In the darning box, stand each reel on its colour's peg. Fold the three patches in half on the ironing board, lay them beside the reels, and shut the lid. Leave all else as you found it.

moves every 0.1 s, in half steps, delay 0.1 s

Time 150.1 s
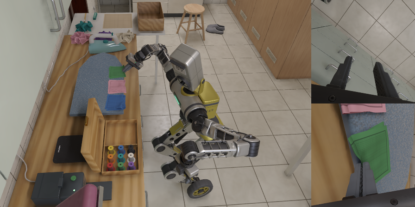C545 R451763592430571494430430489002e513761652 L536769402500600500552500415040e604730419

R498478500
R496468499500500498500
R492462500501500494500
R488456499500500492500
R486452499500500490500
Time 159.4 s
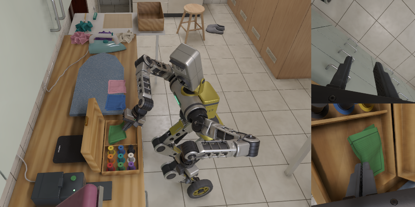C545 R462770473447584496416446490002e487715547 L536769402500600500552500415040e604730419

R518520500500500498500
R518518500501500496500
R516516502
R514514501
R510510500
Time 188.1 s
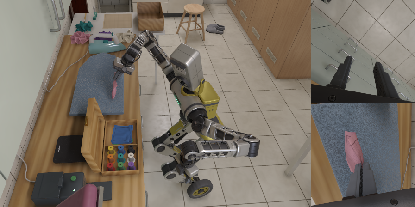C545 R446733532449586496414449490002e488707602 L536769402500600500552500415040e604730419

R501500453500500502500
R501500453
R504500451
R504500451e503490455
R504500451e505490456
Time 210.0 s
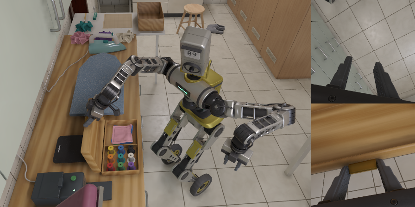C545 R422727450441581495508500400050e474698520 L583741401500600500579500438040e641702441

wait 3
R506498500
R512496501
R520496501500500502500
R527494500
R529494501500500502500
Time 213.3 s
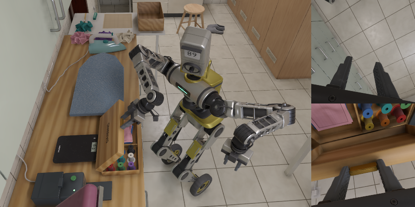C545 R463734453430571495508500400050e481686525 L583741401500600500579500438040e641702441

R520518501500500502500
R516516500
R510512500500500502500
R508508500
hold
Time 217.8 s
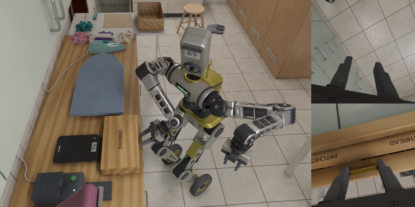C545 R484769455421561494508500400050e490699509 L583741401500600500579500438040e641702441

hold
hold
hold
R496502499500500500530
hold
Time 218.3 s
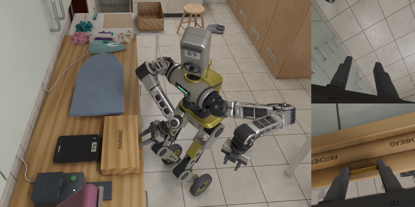C545 R484769455421561494508500400050e490699508 L583741401500600500579500438040e641702441

hold
hold
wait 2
R506494501501500496530
R514490503500500492500
R519484505501500488500
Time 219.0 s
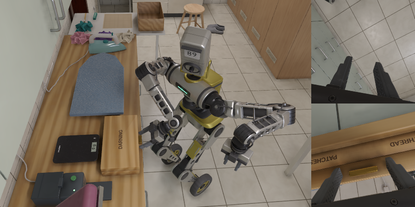C545 R484769455422562494508500400085e490699509 L583741401500600500579500438040e641702441

R524482504501500486500
R523478506500500484500
R522474510500500484500
R519472513502500484500
R517472515502500484500
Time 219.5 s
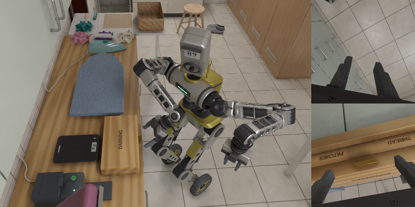C545 R489764456430571494508500400110e487696512 L583741401500600500579500438040e641702441

R515470516502500484500
R515470516501500486500
R515470516501500486500
R515470516500500485500
R513474516501500488500
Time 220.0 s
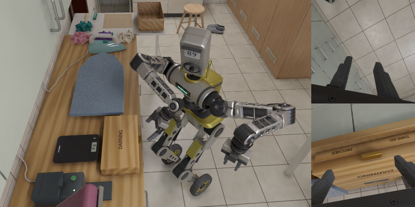C545 R494755461442581496508500400110e482692518 L583741401500600500579500438040e641702441

R511478513500500490500
R508484508500502492500
R505488505501502494500
hold
hold
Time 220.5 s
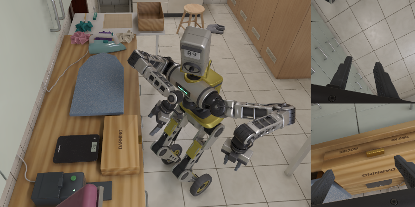C545 R497750464450586496507500400110e480690522 L583741401500600500579500438040e641702441

hold
hold
hold
hold
hold
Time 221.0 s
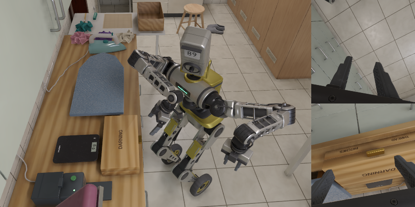C545 R497749464450586496507500400110e480690522 L583741401500600500579500438040e641702441

hold
hold
hold
hold
hold
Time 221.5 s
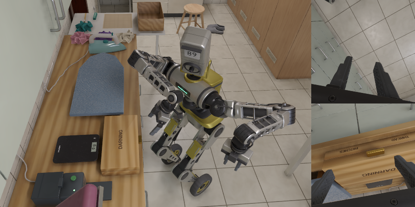C545 R497749464450586496507500400110e480690522 L583741401500600500579500438040e641702441

done
